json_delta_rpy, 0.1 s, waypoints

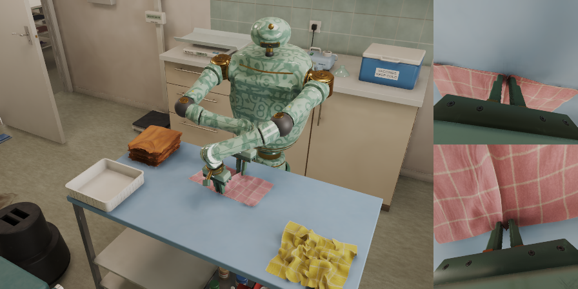R 375 14 14, 11 -2 -99, -10 -99 1, 15. L 532 -3 15, -22 3 -97, -14 -99 0, 15. Base. Camera 1613 611 1001, -74 -43 -52, -49 87 -2

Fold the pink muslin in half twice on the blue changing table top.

{"right": {"position": {"x": 0.6, "y": -0.7, "z": -3.2}, "rotation": {"roll": 0.8, "pitch": 0.0, "yaw": 0.4}, "grip": 0.13}, "left": {"position": {"x": -0.4, "y": 0.5, "z": -4.4}, "rotation": {"roll": -0.2, "pitch": 0.1, "yaw": 0.0}, "grip": 0.13}, "base": {"forward": 0.0, "left": -0.2, "turn_left": 0.0}}
